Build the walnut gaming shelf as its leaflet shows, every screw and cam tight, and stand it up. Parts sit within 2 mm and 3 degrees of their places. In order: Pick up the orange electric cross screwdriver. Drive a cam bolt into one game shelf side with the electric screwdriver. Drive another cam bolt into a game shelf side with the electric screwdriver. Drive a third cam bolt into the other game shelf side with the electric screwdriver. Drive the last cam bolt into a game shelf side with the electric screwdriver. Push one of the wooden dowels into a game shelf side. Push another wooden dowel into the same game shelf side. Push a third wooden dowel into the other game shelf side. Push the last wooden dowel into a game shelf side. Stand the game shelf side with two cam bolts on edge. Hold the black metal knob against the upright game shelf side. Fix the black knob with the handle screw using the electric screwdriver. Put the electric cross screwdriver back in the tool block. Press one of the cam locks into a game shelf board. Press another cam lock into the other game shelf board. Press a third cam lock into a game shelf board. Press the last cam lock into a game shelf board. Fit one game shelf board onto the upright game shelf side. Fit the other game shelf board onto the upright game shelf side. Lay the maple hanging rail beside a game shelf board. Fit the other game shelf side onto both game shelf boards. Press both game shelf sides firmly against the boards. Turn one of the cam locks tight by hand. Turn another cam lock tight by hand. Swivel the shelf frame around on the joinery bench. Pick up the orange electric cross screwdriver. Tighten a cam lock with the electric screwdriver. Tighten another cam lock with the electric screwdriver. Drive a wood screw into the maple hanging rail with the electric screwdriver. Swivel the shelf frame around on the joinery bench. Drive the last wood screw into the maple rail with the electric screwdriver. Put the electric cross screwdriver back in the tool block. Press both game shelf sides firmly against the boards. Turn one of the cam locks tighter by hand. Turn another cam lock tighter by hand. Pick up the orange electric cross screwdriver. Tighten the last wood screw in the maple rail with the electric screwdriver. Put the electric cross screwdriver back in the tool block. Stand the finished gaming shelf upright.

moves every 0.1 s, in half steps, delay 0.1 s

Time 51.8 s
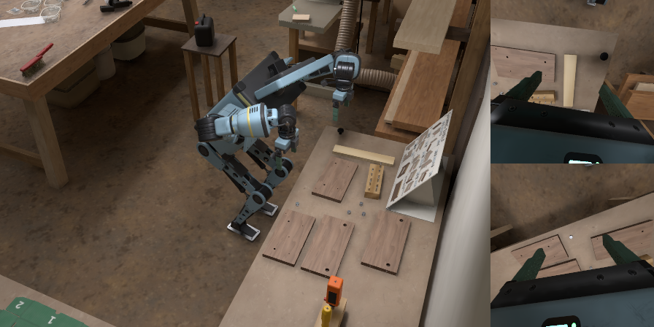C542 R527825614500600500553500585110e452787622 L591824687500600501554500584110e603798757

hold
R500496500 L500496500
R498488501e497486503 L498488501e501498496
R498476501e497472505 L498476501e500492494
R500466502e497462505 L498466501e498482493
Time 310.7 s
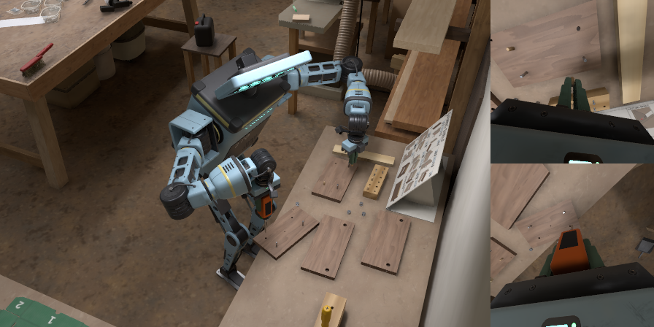C542 R503823550500600501418500443042e432783525 L597858645500600499582500557006e603788719

L439522571e482510557
L463526542
L483520520
L494508507
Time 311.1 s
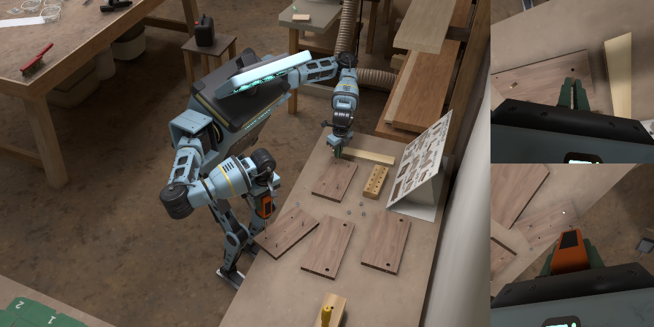C542 R502823550500600501418500443042e432783525 L586863658500600500582500557006e600790732

hold
hold
hold
L500508500
L498518501
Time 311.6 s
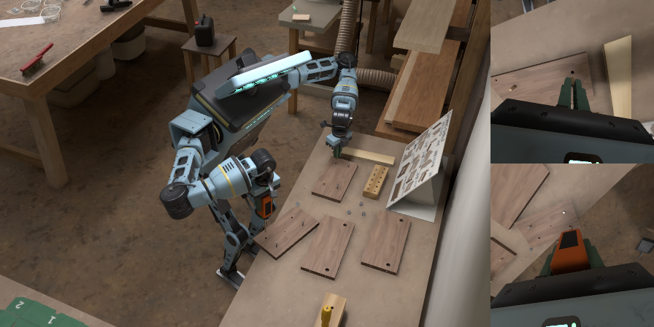C542 R503823550500600501418500443042e432783525 L585863659500600500582500557006e600790733

L497524503
L497526503
L499522504500498498500
L500516502
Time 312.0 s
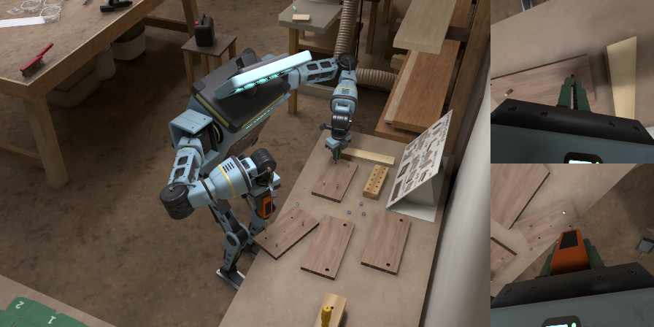C542 R503823550500600501418500443042e432783525 L585869659500600500582500557006e600793733

L500508500500500500500
L500504500
L500504500
hold
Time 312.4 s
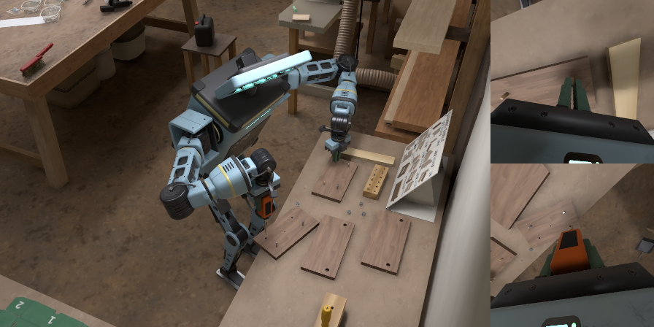C542 R503823550500600501418500443042e432783525 L585870659500600500582500558006e600793732

hold
L500500500
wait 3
L500500500500500500511
hold
hold
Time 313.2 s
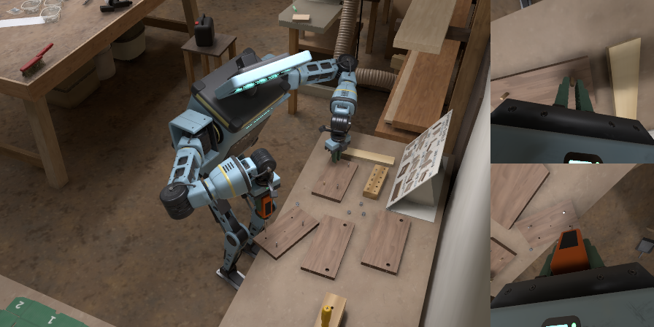C542 R503823550500600501418500443042e432783525 L585870659500600500582500558017e600793732

hold
L500496500
L500488500
L500482500
L500478500
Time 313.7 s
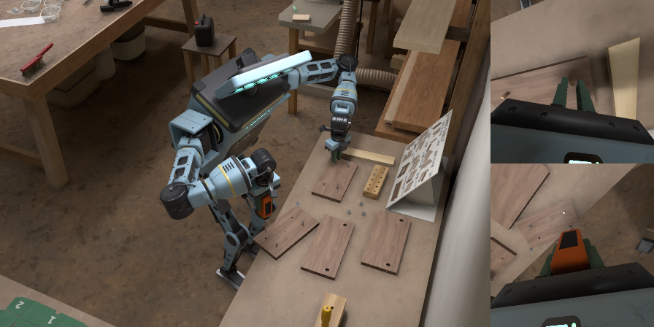C542 R503823550500600501418500443042e432783525 L585868659500600500582500558017e600793733

L500480500
hold
hold
L500500500500500500483
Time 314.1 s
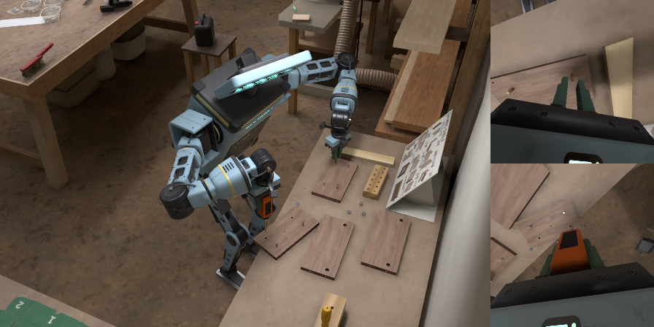C542 R503823550500600501418500443042e432783525 L585865659500600500582500558017e599792733

hold
hold
hold
hold
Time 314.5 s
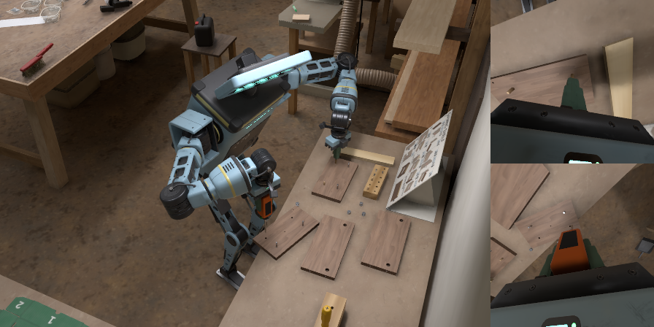C542 R503823550500600501418500443042e432783525 L585865659500600500582500558000e599792733

L500506500
L500514500
L500520500
L500518500
L500518502
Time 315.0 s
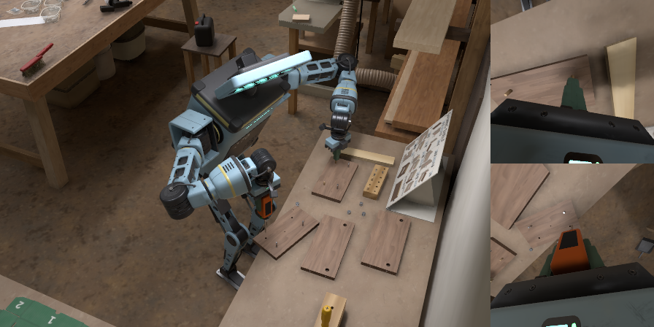C542 R503823550500600501418500443042e432783525 L585868659500600500582500558000e600793733

L500524502
L501528502
L501530502
L500530502
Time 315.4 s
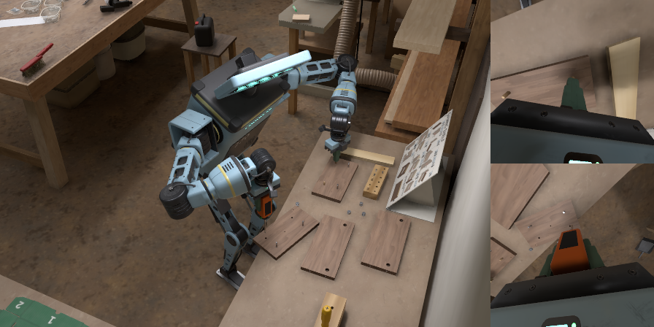C542 R502823550500600501418500443042e432783525 L585869659500600500582500558000e600794732

L501532502
hold
hold
hold
L501532502
